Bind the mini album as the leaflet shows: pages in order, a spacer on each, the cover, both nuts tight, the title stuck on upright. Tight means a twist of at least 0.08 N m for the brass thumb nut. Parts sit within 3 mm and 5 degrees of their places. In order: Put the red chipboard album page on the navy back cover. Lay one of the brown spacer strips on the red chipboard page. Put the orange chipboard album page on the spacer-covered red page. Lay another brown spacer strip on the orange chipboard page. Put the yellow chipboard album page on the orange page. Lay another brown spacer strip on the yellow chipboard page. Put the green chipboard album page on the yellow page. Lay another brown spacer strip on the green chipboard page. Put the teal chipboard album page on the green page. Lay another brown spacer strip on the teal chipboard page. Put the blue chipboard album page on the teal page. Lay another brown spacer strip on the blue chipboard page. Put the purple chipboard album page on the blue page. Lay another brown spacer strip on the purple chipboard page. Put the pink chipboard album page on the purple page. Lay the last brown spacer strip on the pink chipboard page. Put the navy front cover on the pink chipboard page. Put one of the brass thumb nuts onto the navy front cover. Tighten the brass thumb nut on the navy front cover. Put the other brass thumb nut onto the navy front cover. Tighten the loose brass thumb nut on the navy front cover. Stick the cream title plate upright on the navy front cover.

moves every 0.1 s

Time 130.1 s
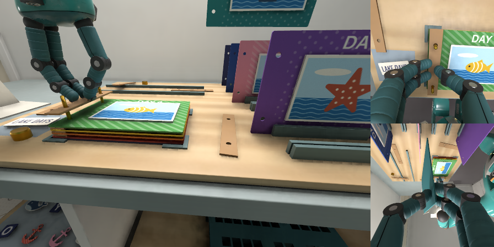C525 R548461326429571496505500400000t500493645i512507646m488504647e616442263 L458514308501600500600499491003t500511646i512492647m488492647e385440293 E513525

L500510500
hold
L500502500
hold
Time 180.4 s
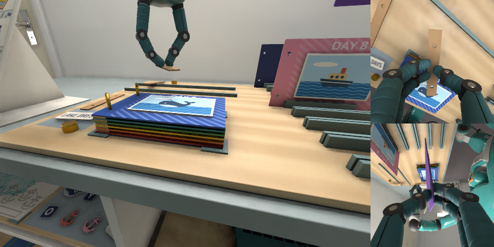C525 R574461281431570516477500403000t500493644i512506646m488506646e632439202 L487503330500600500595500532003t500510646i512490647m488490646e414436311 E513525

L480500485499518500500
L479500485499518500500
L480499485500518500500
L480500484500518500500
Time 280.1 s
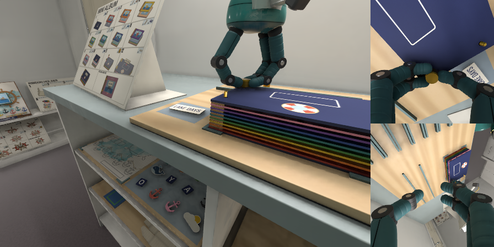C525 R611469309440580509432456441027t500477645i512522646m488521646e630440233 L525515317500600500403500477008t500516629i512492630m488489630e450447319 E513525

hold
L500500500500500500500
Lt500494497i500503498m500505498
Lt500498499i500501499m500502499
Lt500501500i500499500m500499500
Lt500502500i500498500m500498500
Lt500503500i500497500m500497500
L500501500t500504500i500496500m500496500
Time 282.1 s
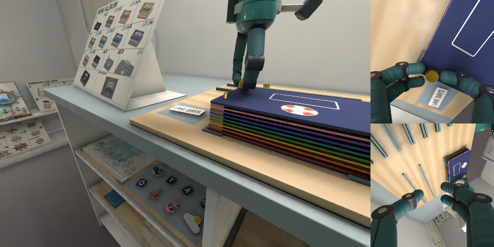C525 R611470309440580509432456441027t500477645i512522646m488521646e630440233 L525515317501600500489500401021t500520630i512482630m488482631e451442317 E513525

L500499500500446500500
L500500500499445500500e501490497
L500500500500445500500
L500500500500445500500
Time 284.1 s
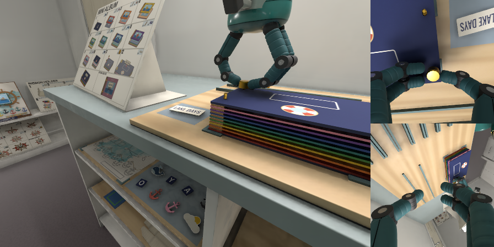C525 R611470309440580509432456441027t500477645i512522646m488521646e630440233 L525515317500600500425500567021t500520630i512482630m488482631e460419306 E513525

L500500500500449500500
L500500500499468500500
hold
hold
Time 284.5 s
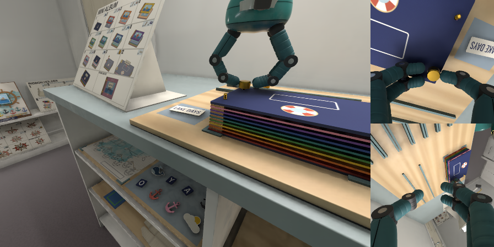C525 R611470309440580509432456441027t500477645i512522646m488521646e630440233 L525515317500600500406500534021t500520630i512482630m488482631e461418305 E513525

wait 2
Lt500499499i500505500m500505500
Lt500499500
Lm500505500
Li500505500m500505500
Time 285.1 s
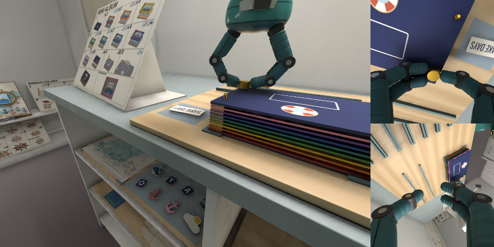C525 R611470309440580509432456441027t500477645i512522646m488521646e630440233 L525515317500600500406500534017t500520630i512486630m488486631e461418305 E513525

Lm500505500
Li500505500m500505500
Li500502500m500505500
Lt500496498i500501499m500501499
Lt500493497i500502498m500503498
Lt500491495i500504497m500504496
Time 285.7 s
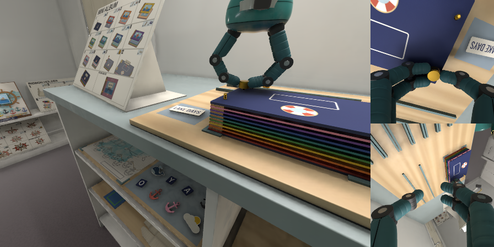C525 R611470309440580509432456441027t500477645i512522646m488521646e630440233 L525515317500600500406500534012t500519630i512489630m488490631e461418305 E513525

L500500500500512500500t500492496i500505497
L500500500501533500500t500492496i500506497m500507496
L500500499501548500500t500492497i500507497
L499500499501553500500
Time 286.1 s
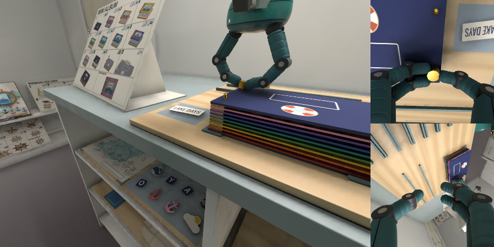C525 R611470309440580509432456441027t500477645i512522646m488521646e630440233 L525515317500600500428500570011t500518629i512489630m488490631e459421307 E513525

L499500500500553500500t500491496
L499501500500553501500i500508496m500507496
L500501500501554500500
L500501500501554500500
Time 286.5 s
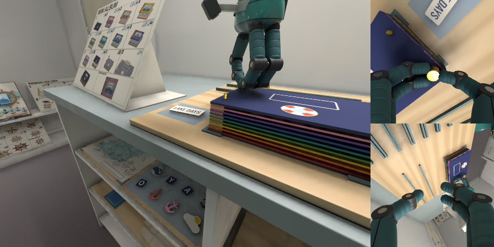C525 R611470309440580509432456441027t500477645i512522646m488521646e630440233 L525515317500600500501500600011t500518630i512489631m488490631e455427311 E513525

L500501501501553500500e496510505
L500501501501554500500
L500501501501554500500
L500501501501554500500
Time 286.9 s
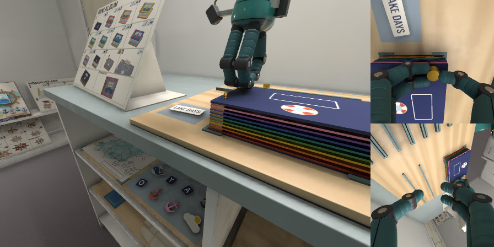C525 R611470309440580509432456441027t500477645i512522646m488521646e630440233 L525515317500600500572500569011t500518630i512489631m488490631e453432314 E513525

L500501501500553500500e497509504
L500501501500554500500
L501501501501554500500
L501501501501554500500
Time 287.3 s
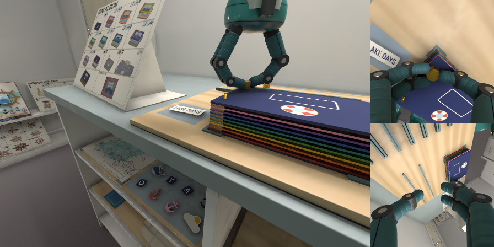C525 R611470309440580509432456441027t500477645i512522646m488521646e630440233 L525515317500600500600500496011t500517630i512489631m488490631e452436316 E513525

L501501500500553500500e497508503
L501501500500553500500
L501501500500554499500
L501501500500554499500e497506502
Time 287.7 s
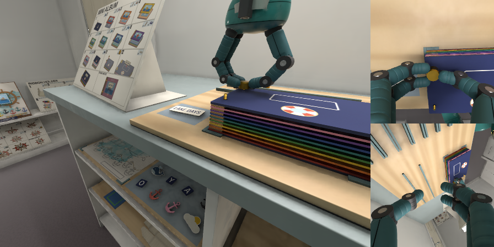C525 R611470309440580509432456441027t500477645i512522646m488521646e630440233 L525515317500600501566500425011t500517630i512489631m488490631e451441317 E513525

L501502500500554500500
L501502499500554500500
L501502499500554500500
L500502499500554501500
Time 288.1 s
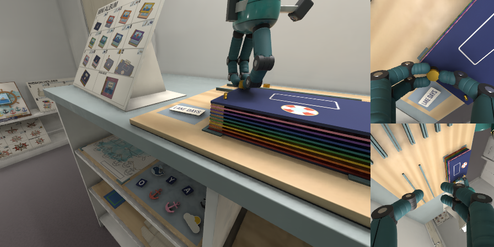C525 R611470309440580509432456441027t500477645i512522646m488521646e630440233 L525515317501600501492501400011t500517630i512489631m488490631e450443318 E513525

L500502499500554501500e501505501
L500502499499554501500
L500502499499554500500
L500502499500554500500
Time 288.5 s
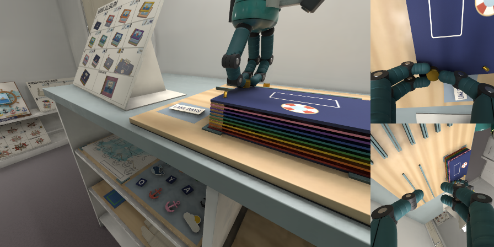C525 R611469309440580509432456441027t500477645i512522646m488521646e630440233 L525514317501600500423501437011t500517630i512489630m488490631e450446318 E513525

L499502499500541501500
L499502499500520501500
hold
hold
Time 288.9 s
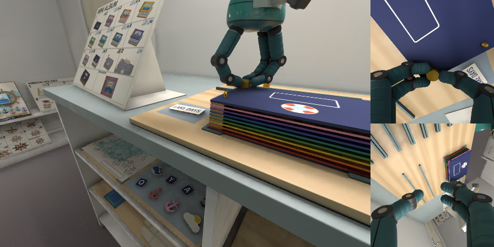C525 R611469309440580509432456441027t500477645i512522646m488521646e630440233 L525514317501600501405501470011t500517630i512489630m488490631e450448319 E513525

L499502499499500501500t500492497
hold
Lt500494498i500506497m500506497
Lt500498499i500502499m500502499
Lt500501499i500499500m500499500
Lt500502499i500498500m500498500
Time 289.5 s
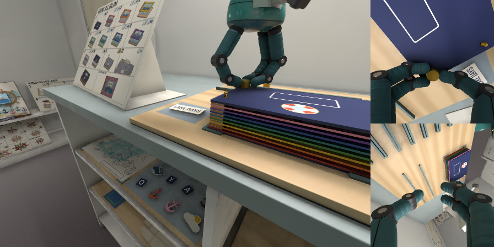C525 R611469309440580509432456441027t500477645i512522646m488521646e630440233 L525514317501600500404501470012t500518630i512488630m488490631e450448319 E513525

Lt500503499i500496500m500496500
Lt500504500i500495500m500496500
Lt500502500m500496500
Lt500499500i500497500m500495500
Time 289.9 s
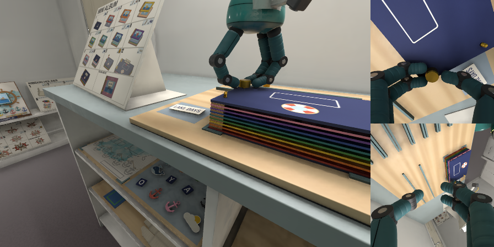C525 R611469309440580509432456441027t500477645i512522646m488521646e630440233 L525515317500600500405500470020t500522629i512484630m488485631e450448319 E513525

Li500498500
hold
L500499500500496500500e500495499
L500499500500478500500e499494499
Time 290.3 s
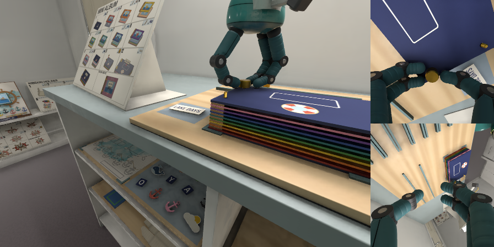C525 R611470309440580509432456441027t500477645i512522646m488521646e630440233 L525515317500600500405500468021t500520629i512482631m488482631e450447319 E513525

L500500500500458500500
L500502500500448500500
L500500500500446500500e501492498
L500499500500446500500
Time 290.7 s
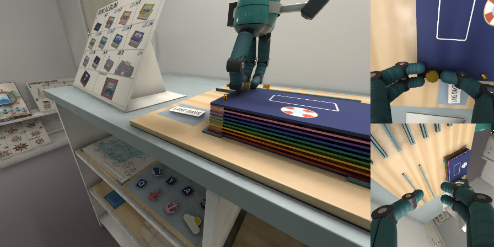C525 R611470309440580509432456441027t500477645i512522646m488521646e630440233 L525516317500600500449500414021t500520629i512482631m488482631e450445318 E513525

L500499500500446499500
L499500500500447499500
L499500500500447500500e500492498
L500500500500446500500
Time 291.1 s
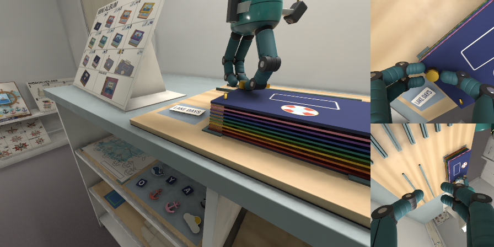C525 R611470309440580509432456441027t500477645i512522646m488521646e630440233 L525515317500600500526500403021t500520629i512482631m488482631e450443317 E513525

L501500500500446500500e502490497
L500500500499446500500
L500499500500446499500
L499500499500446500500e501491497
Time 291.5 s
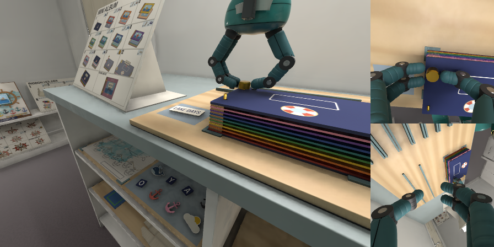C525 R611470309440580509432456441027t500477645i512522646m488521646e630440233 L525515317500600500588500452021t500520629i512482631m488482631e451439316 E513525

L500500499499447500500
L501500500500446500500
L500500500500446500500e503490496
L500500500500447500500
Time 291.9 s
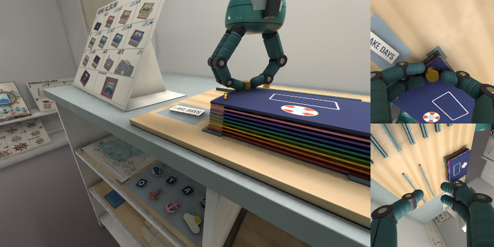C525 R611470309440580509432456441027t500477645i512522646m488521646e630440233 L525515317500600500595500530021t500520629i512482631m488482631e452435315 E513525

L500500500500446500500e505489495
L500500500499446500500
L501499499499447499500
L500500500500447499500e506488494
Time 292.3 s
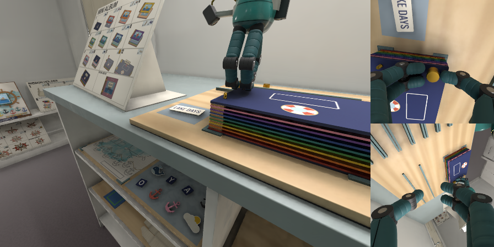C525 R611470309440580509432456441027t500477645i512522646m488521646e630440233 L525515317500600500545500589021t500520629i512482631m488482631e454431313 E513525

L500500500500446500500
L501499500500446500500
L501500500499446500500
L500500500499447500500e507486491
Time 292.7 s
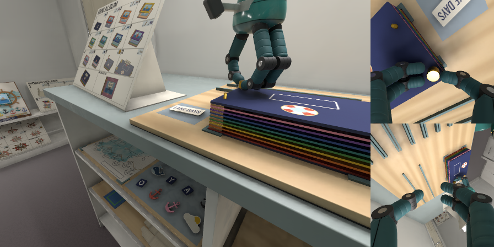C525 R611470309440580509432456441027t500477645i512522646m488521646e630440233 L525515317500600500467500594021t500520629i512482631m488482631e456425310 E513525

L500500500499447500500
L501499500500446500500
L500500500500450500500
L500500500500469500500
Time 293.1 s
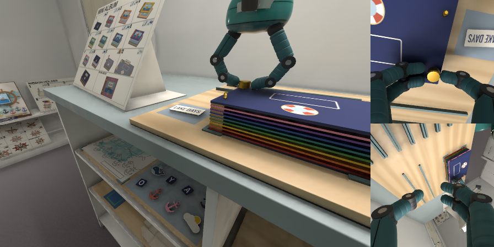C525 R611470309440580509432456441027t500477645i512522646m488521646e630440233 L525515317500600500410500544022t500520629i512482631m488482631e460420306 E513525

L500500500500488500500
hold
hold
hold
Lt500495500i500504500m500504500
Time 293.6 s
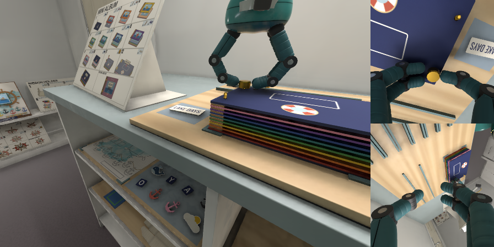C525 R611470309440580509432456441027t500477645i512522646m488521646e630440233 L525515317500600500406500534021t500520629i512482631m488482631e461419305 E513525

Lt500494500i500505500m500505500
Lt500499500i500505500m500505500
Lt500501500i500505500m500505500
Li500505500m500505500
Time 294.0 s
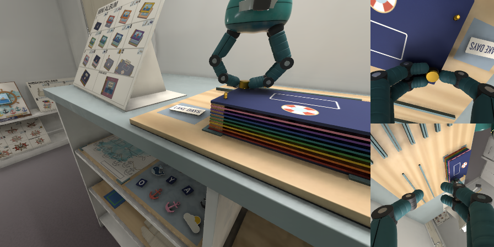C525 R611470309440580509432456441027t500477645i512522646m488521646e630440233 L525515317500600500406500534014t500519630i512488631m488488631e460419305 E513525

Li500505500m500505500
Li500505500m500500499
Lt500496499i500501499m500501499
Lt500493497i500502498m500504498
Lt500493496i500503497m500505497
L500500500500504500500t500494497
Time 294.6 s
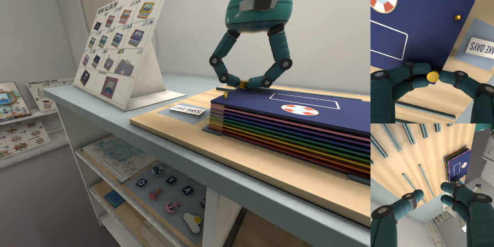C525 R611470309440580509432456441027t500477645i512522646m488521646e630440233 L525515317500600500406500534011t500518629i512490631m488489631e461419305 E513525

L500500500500523500500t500493497i500505497m500506497
L500500500500543500500
L500500500500552500500
L500500500501553500500t500492496i500506497m500506497
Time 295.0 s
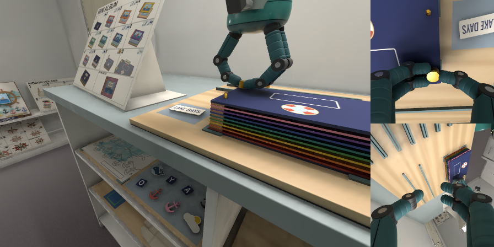C525 R611470309440580509432456441027t500477645i512522646m488521646e630440233 L525515317500600500436500577011t500518630i512490631m488489631e458423309 E513525

L500500500501554500500i500507497m500507497
L500500500500554500500t500491496
L500500500500554501500i500507496e497509505
L500501500501554500500
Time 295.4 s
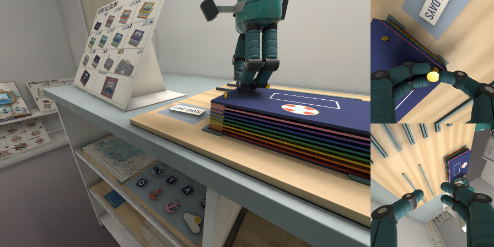C525 R611470309440580509432456441027t500477645i512522646m488521646e630440233 L525515317500600499511501599011t500517630i512490631m488489631e455428312 E513525

L500501500501554500500
L500501500501554500500
L500501500501554500500
L500501500501554500500e497509504
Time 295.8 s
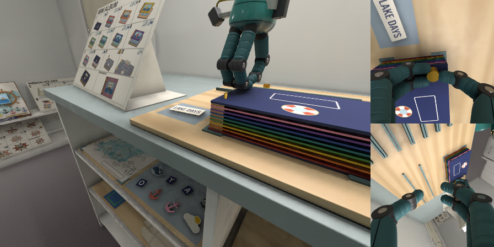C525 R611470309440580509432456441027t500477645i512522646m488521646e630440233 L525515317500600500580500561011t500517630i512490631m488489631e453433314 E513525

L500501500500554500500
L500501499500554500500
L500501499501554500500
L500501499501554500500e499506502
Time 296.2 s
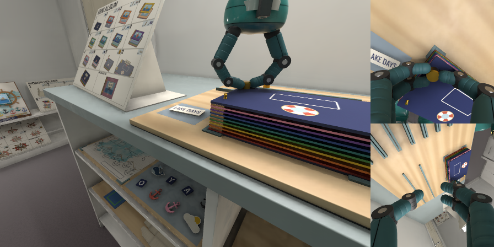C525 R611470309440580509432456441027t500477645i512522646m488521646e630440233 L525515317500600500599500484011t500517630i512490631m488489631e451438316 E513525

L500501499500554500500
L500501499500554500500
L500501499500554500500
L500502499500554500500e497506502
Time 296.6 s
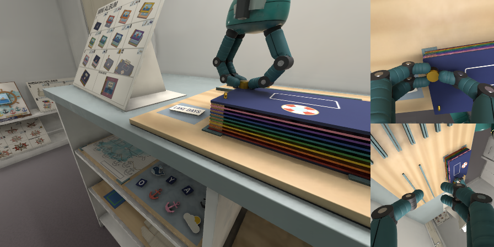C525 R611470309440580509432456441027t500477645i512522646m488521646e630440233 L525515317500600500557500418011t500517630i512490631m488489631e451441317 E513525

L500502499500554500500
L499502499500554500500
L499502499500555500500
L499502499500555500500
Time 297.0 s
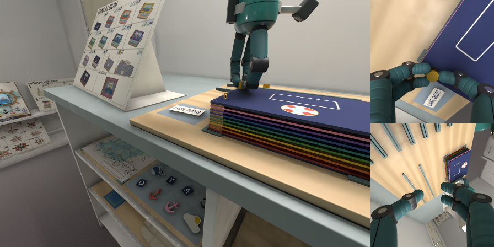C525 R611470309440580509432456441027t500477645i512522646m488521646e630440233 L525515317501600501480501402011t500517630i512490631m488489631e450444318 E513525

L499502499499554501500e500505501
L499502499500554501500
L499502499500554501500
L499502499500550501500
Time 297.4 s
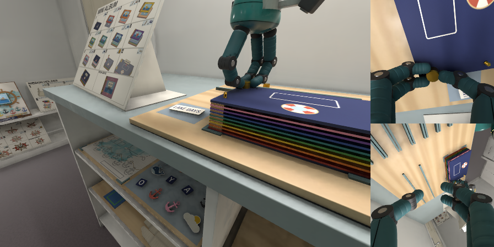C525 R611470309440580509432456441027t500477645i512522646m488521646e630440233 L525515317501600501415501447011t500517630i512489631m488489631e450447319 E513525

L499502499499531501500
L499502499499511500500
hold
hold
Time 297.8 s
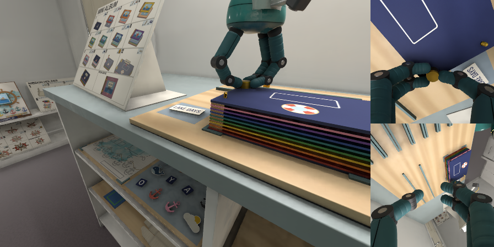C525 R611470309440580509432456441027t500477645i512522646m488521646e630440233 L525515317501600500404501473011t500517630i512489631m488489631e450448319 E513525

L498502499500500501500
hold
Lt500496498i500504498m500504499
Lt500501500i500501500m500501500
L499502500t500502500i500499500m500499500
Lt500503500i500497500m500497500
L499501500t500504500i500496500m500496500
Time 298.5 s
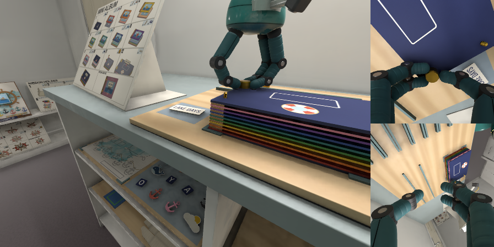C525 R611470309440580509432456441027t500477645i512522646m488521646e630440233 L525515317500600500404500473015t500519630i512487631m488487631e450448319 E513525

Lt500504500i500493500m500493500
Li500494500
Li500496500m500497500
Lt500499500i500499500
Lt500499500
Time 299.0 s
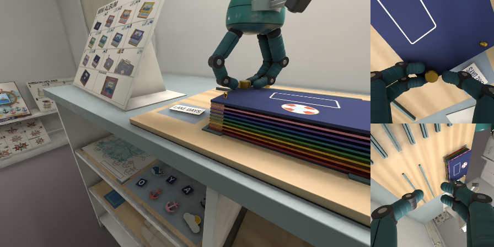C525 R611470309440580509432456441027t500477645i512522646m488521646e630440233 L525515317500600500404500473024t500522630i512481631m488482631e450448319 E513525

L500500500500488500500t500498500
L500500500500466500500t500498500e501495499
L500500500500451500500
L501499500500447499500e500491498
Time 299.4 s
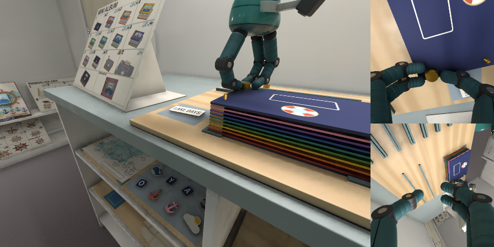C525 R611470308440580509432456441027t500477645i512522646m488521646e630440232 L525516317500600501424500435022t500520630i512481631m488482631e450447318 E513525

L500500500499446499500
L500499500499446500500
L500500500500446500500
L500500500500446500500e501492498
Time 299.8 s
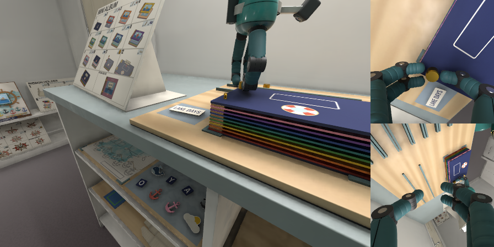C525 R611470309440580509432456441027t500477645i512522646m488521646e630440233 L525515317500600500494500400021t500520629i512481631m488482631e450444318 E513525

L500500500500446500500
L500499500500446500500
L500500499500446500500e500490497
L500500500500446499500
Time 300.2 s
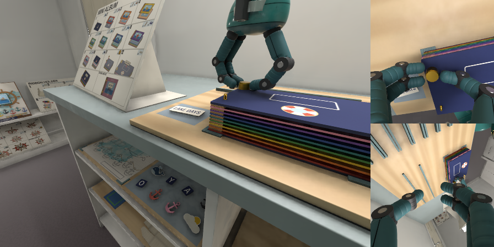C525 R611470309440580509432456441027t500477645i512522646m488521646e630440233 L525515317500600500568500427021t500520629i512481631m488482631e451441317 E513525

L500500500500446499500
L500500500499446500500e502491497
L500500500499447500500
L500499500500446500500
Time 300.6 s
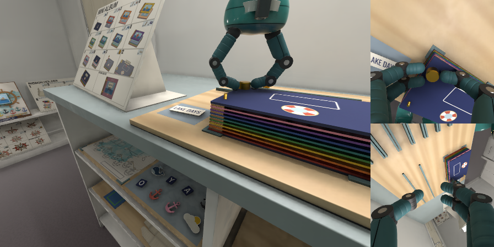C525 R611470309440580509432456441027t500477645i512522646m488521646e630440233 L525515317500600500600500498021t500520629i512481631m488482631e452437316 E513525

L500500499500446500500
L500500499500446500500e504488495
L500500500499446500500
L501499500499446500500
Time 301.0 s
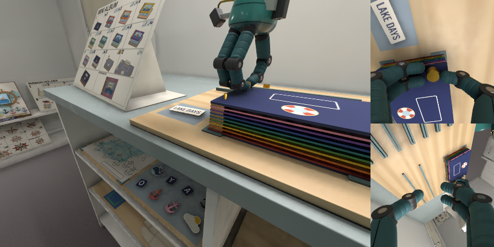C525 R611470309440580509432456441027t500477645i512522646m488521646e630440233 L525515317500600500570500571021t500520630i512481631m488482631e453433314 E513525

L501500500500446500500
L500500500500446500500e504486493
L500500499500446499500
L500500500500446500500
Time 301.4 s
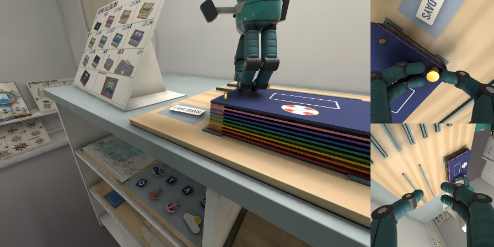C525 R611470309440580509432456441027t500477645i512522646m488521646e630440233 L525515316500600501497500600021t500520630i512481631m488482631e455427311 E513525

L500500500499446500500
L501499500499447500500
L501499500499446500500e507485490
L500500500500446500500
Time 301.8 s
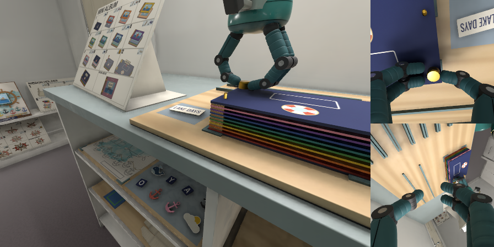C525 R611470309440580509432456441027t500477645i512522646m488521646e630440233 L525515317500600500426500567021t500520630i512481631m488482631e458422308 E513525

L501500500500458500500
L500500500500480500500
L500500500
hold
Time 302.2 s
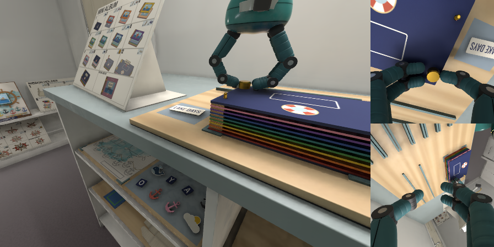C525 R611470309440580509432456441027t500477645i512522646m488521646e630440233 L525515317500600500406500534021t500520630i512481631m488482631e460419306 E513525

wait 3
Lt500499500
Lt500500499i500505500m500505500
Lt500500499
Li500505500m500505500
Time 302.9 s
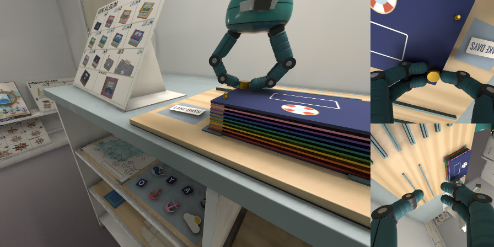C525 R611470309440580509432456441027t500477645i512522646m488521646e630440233 L525515317500600500406500535018t500520629i512485631m488486631e460419306 E513525

Li500505500m500506500
Li500505500m500505500
Lt500500501i500505500m500506500
Li500505499m500500499
Lt500498500i500501499m500501499
